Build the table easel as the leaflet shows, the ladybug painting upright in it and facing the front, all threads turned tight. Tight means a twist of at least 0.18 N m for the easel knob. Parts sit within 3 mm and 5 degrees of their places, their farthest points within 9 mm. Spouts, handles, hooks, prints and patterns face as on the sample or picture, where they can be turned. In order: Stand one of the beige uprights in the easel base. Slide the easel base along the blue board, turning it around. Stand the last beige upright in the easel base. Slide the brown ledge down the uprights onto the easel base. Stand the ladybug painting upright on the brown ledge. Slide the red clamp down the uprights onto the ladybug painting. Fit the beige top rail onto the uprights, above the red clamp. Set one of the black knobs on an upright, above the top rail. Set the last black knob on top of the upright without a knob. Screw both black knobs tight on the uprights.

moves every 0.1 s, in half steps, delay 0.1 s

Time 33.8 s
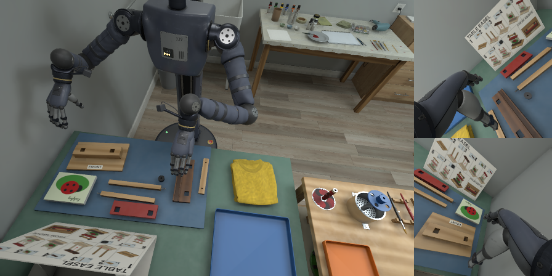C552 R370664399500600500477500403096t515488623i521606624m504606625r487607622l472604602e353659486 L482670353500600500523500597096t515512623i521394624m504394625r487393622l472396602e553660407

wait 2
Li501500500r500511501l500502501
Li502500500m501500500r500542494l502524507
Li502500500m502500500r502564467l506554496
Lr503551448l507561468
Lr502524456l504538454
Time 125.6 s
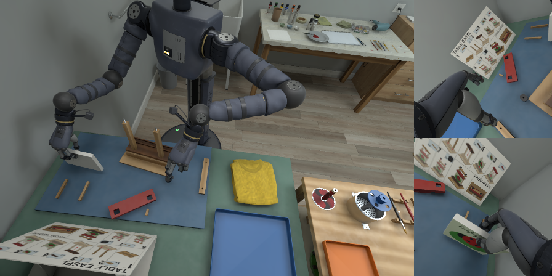C552 R371689369500600500477500403011t515533624i523558626m506559625r490543556l478542551e391668465 L482670347500600500558500582092t515507624i524400625m506399625r490460566l479461560e575610383

R520498482500496500500 B500500489
R518496483500496500500 L503500501500498500500 B500500490
R518500483500496500500 L502500499 B500500492
R517500484500496500500 L504500500 B499500492
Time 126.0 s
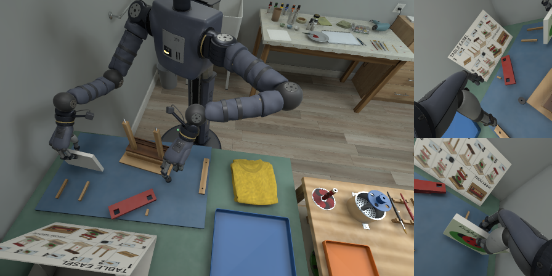C552 R372689368500600500477500403011t515533624i523558626m506559625r490543556l478542551e392666465 L478670348500600500560500580092t515507624i524400625m506399625r490460566l479461560e572610380

R516498487498496501500 B499500493
R514498488 L505498502 B500500493
R514500488500498500500 B500500494
R510500490 L502500499 B500500495
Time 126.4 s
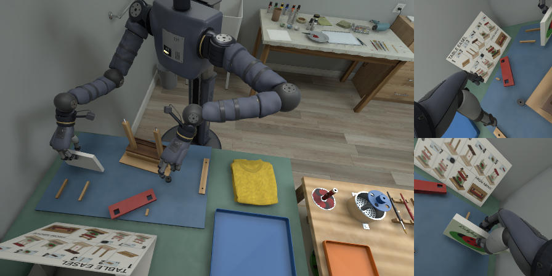C552 R373689368500600499478499402011t515533624i523558626m506559625r490543556l478542551e393666465 L476670348500600500561500579092t515507624i524400625m506399625r490460566l479461560e571610379

R509498491500496500500 L502502499500498500500 B500500496
R510498493 L504500500 B500500496
R510498493 B500500497
R507500496 L503498501 B500500498
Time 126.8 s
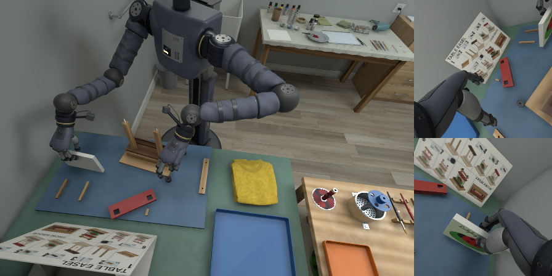C552 R373689367500600500479500402011t515533624i523558626m506559625r490543556l478542551e394665465 L475671348500600500562500579092t515507624i524400625m506399625r490460566l479461560e570610378

R506498494500498500500 L504500500 B500500498
R504500495 L504500500
R505498497 L503500501
R504500498 L503500501500498500500
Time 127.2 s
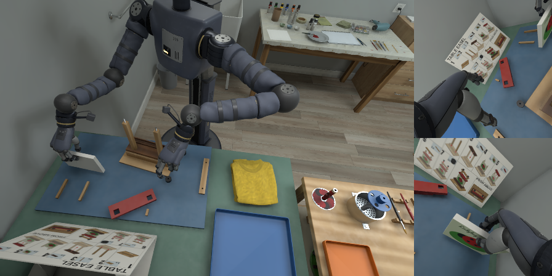C552 R374689366500600500479500402011t515533624i523558626m506559625r490543556l478542551e394664465 L475671348500600500562500578092t515507624i524400625m506399625r490460566l479461560e570610378

L503500501
hold
hold
hold
R500494500 L500494500
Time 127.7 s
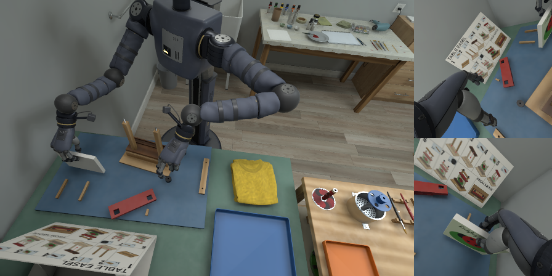C552 R374689366500600500479500402011t515533624i523558626m506559625r490543556l478542551e394664464 L475671348500600500562500579092t515507624i524400625m506399625r490460566l479461560e570610379

R500480500t502525491e500482500 L500480500e500482500
R500462500e500464500 L500462500e500464500
R501450502e500454500 L501450502e500454500
R501448502e499454498 L501448502e500454500
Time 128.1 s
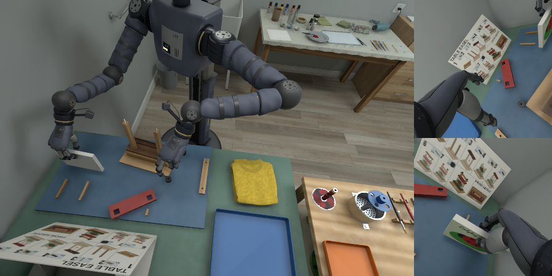C552 R374684366500600500479500402011t515533624i523558626m506559625r490543556l478542551e394660464 L475665348500600500562500579092t515507624i524400625m506399625r490460566l479461560e570607379

R500452500t503524491e499456498 L500454500e500458500
R500462500t503523491i498486494m500490495e500460500 L500464500e500460500
R500478500e502468504 L500480500e499468498
hold
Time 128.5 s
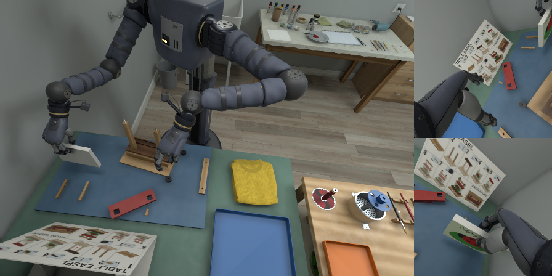C552 R374675366500600500479500402011t515533624i524558626m506559625r490543556l478542551e394651464 L475656348500600500562500579092t515507624i524400625m506399625r490460566l479461560e570597379

hold
hold
Rt503525491
hold
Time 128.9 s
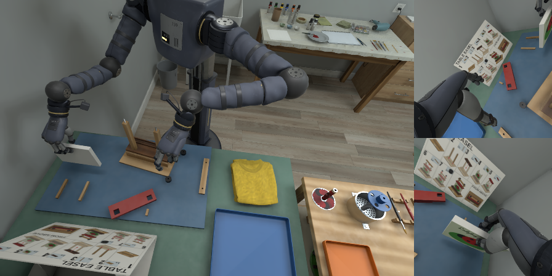C552 R374675366500600500479500402011t515533625i524557625m507559625r490543556l478542551e394649464 L475656348500600500562500579092t515507624i524400625m506399625r490460566l479461560e570595379

R502490521e485508519
R505476556500502500500e458514552
R512466586500504500500e438514579 L499498503
R523462601500504500500e441512584
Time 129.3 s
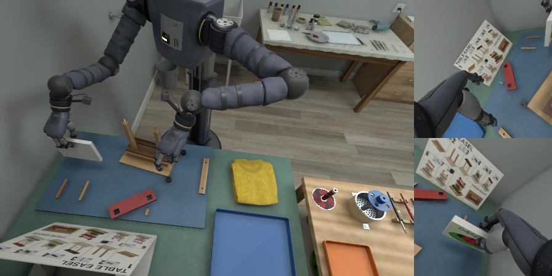C552 R375671373499600500478500403011t515533625i524557625m507559625r490543556l478542551e390651469 L475656348500600500562500579092t515507624i524400625m506399625r490460566l479461560e570595379

R534462605502504499500e465518578
R542464603502504499500e484522568
R552466597502504499500t504524491
R561472592502504499500
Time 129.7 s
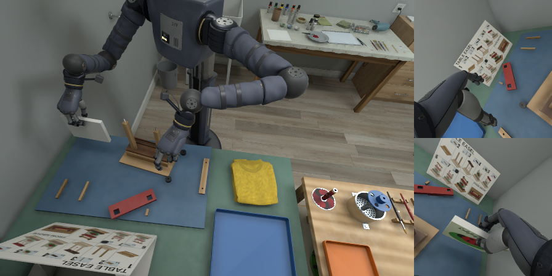C552 R382664395499600499475499403011t515532625i524557625m507559625r490543556l478542551e382655486 L475656348500600500562500579092t515507624i524400625m506399625r490460566l479461560e570595379

R572476584501504497500
R584482575502504499500
R596492560502504499500
R604500542502504499500t504525490
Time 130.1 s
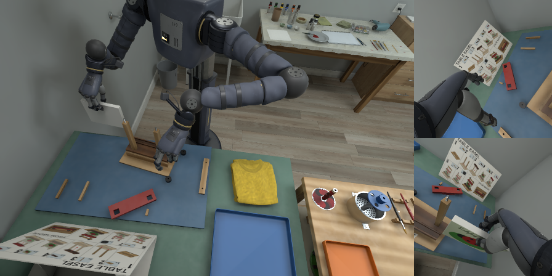C552 R399659412499600499472499404011t515532625i524557625m507559625r490543556l478542551e384660495 L475656348500600500562500579092t515507624i524400625m506399625r490460566l479461560e570595379

R610510523502504499500
R612520506502504499500
R608528485502504499500e533504455
R601536468502504499500e509486445
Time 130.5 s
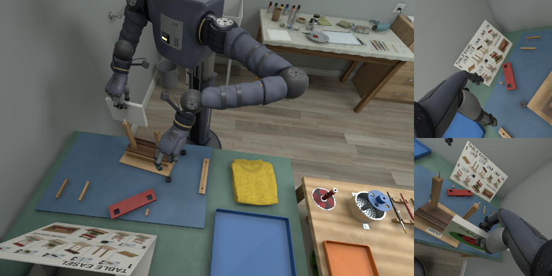C552 R425663415500600500468500405011t515533624i524557625m507559625r490543556l478542551e396665489 L475656348500600500562500579092t515507624i524400625m506399625r490460566l479461560e570595379

R587544451502504499500t505526490i497486494m499489495e521488446
R573550433501504497500e544500451
R553552426499504498500e546502459
R532550424500504500500e537498467
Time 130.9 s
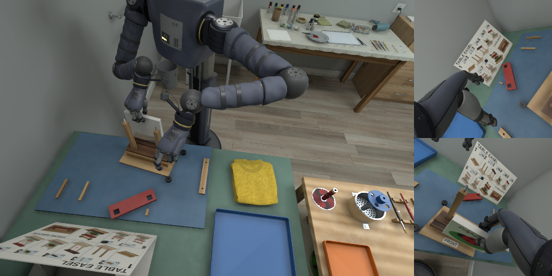C552 R441674402500600501465501406011t516533625i525557625m507559625r490543556l478542551e403664479 L475656348500600500562500579092t515507624i524400625m506399625r490460566l479461560e570596379

R512536441e522494477
R501516472
R497504495
hold
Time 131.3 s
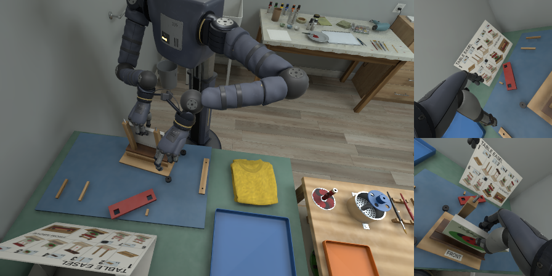C552 R443679394500600502464501407011t516533625i525557625m507559625r490543556l478542551e406663475 L475656348500600500562500579092t515507624i524400625m506399625r490460566l479461560e570595379

R498498501
hold
hold
R497498499
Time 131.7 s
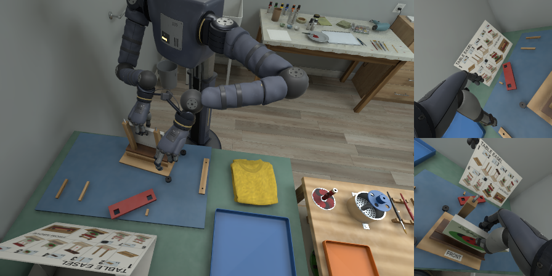C552 R443679394500600501464501407011t516533625i525557625m507559625r490543556l478542551e406663475 L475656348500600500562500579092t515507624i524400625m506399625r490460566l479461560e570595379

hold
hold
hold
R499504494498498501500
R499510489498496501500
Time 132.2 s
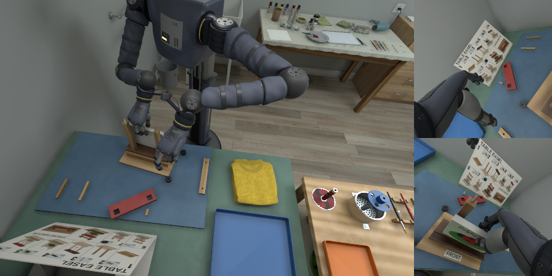C552 R442679394500600501465501406011t516533625i525557625m507559625r490543556l478542551e405663475 L475656348500600500562500579092t515507624i524400625m506399625r490460566l479461560e570595379

hold
R499502498
hold
hold
hold
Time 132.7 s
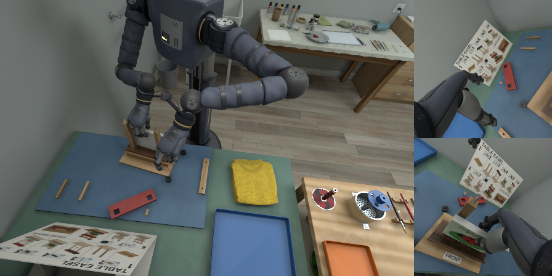C552 R442680393500600500466500406011t516533625i525557625m507559625r490543556l478542551e405663475 L475656348500600500562500579092t515507624i524400625m506399625r490460566l479461560e570595379

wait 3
R500500500498498501500
R500502500
R500504500
R500508500
R500516500
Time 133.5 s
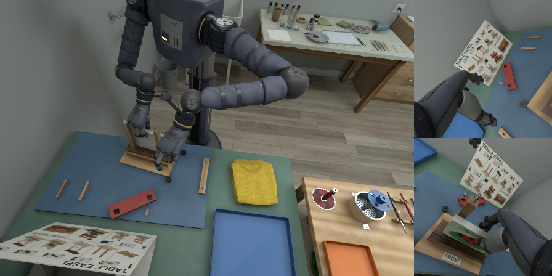C552 R442681393499600500467499406011t516533625i525557625m507559625r490543556l478542551e405663476 L475656348500600500562500579092t515507624i524400625m506399625r490460566l479461560e570595379

R501518502
R499512503
hold
hold
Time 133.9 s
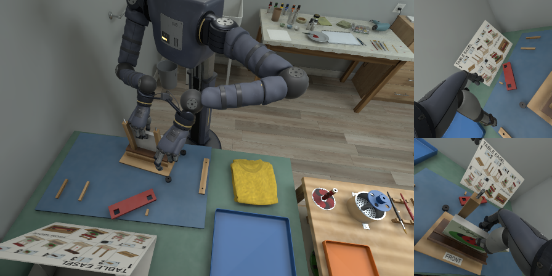C552 R442683393499600499467499406011t516533625i525557625m507559625r490543556l478542551e405664477 L475656348500600500562500579092t515507624i524400625m506399625r490460566l479461560e570595379

R500504500
Rt503519493i497489496m499492497 L496504497500498500500t500496500i500505500m500504500
Rt501507498i499496499m500497499 L482520492501484502500t500495500i500506500m500510500
R498502501t500499500i500501500m500501500 L466540484501470502500t500495500i500505500m500505500
Rt500498500i500502500m500502500 L451554476504462503500t500496500i500505500m500505500
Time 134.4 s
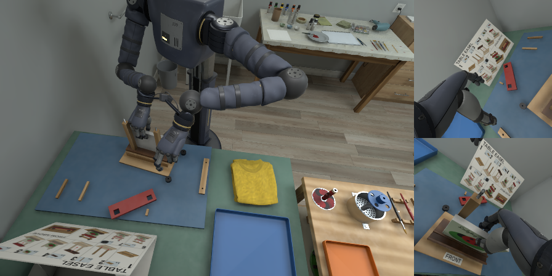C552 R442683393499600499467499406011t516532625i525558625m506559625r490543556l478542551e405664477 L474657347500600500558500582084t515503625i524404625m506404625r490460566l479461560e568596377

R497496499t500497500i500503500m500503500 L442562472504460503500t500495500i500504500m500503500
R500466500502496499500t500496500i500504500m500504500 L439564471502460504500
R498430501500492500500t500490500i500513500m500512500r500498504l501498502 L440564473501462502500t500484500i500508500m500508499r500500498l500500498e404528465
R488404502500484500500t500488500i499516500m500514500l500499503 L441564475501462502500t500496500i500503500m500502500r500501500l500500499
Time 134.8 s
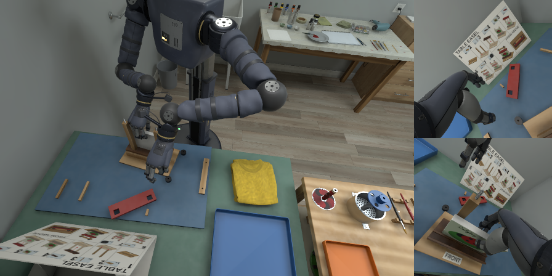C552 R442681393499600500468500405018t516528625i525561626m507562625r490543556l478542551e405663476 L462670342497600502532498595074t515498624i524409625m506409625r490460566l479461560e551601368

R475396504500474500500i499512500r500498507l501498506e447452465 L441564475502462504500t500502500i500499500m500499500r500500501l500500501
R454400507500468500500t499496500r500500504l500499504e407428471 L440566473502462504500l500500501
R434412508500468500500r500500502e382410488 L440566473501460502500
R417426511502468499500r500500502l500500502e387416513 L443566474501460502500
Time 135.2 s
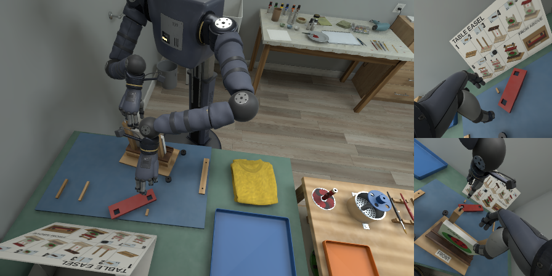C552 R437660393499600499484499401044t515517625i524576626m507576625r490541562l479540556e394653469 L450684336495600503505497600070t515495625i524411625m506411625r490460566l479461560e530609364

R407436513502468499500e410438535 L444566476500462504500
R402450516501468497500 L449570477500462504500
R397462515499468498500r500500502l500500502 L452570478502462504500
R392476515500468500500 L461568482502462504500
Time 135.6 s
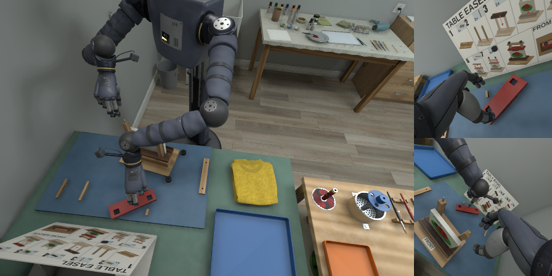C552 R418646396500600500508500400044t515517625i524576626m507576625r490541564l478540558e374639475 L437699331492600503476495597072t515497625i524410625m506410625r490460566l478461560e509619367

R389486514500468500500 L472558486501464502500
R389498514500468500500r500499501 L487536493500478500500
R392508515500470500500 L496510497498492501500
R409524513500470500500 L504498498
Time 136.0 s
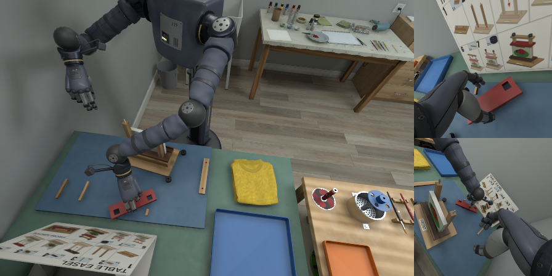C552 R394643399500600499531499405044t515517625i524576626m507576625r490541566l478539560e364634487 L431711328490599502453493588072t515497625i524410625m506410625r490460566l478461560e494628374

R431534510500470500500
R462526505501480502500
R487510500
R500502500
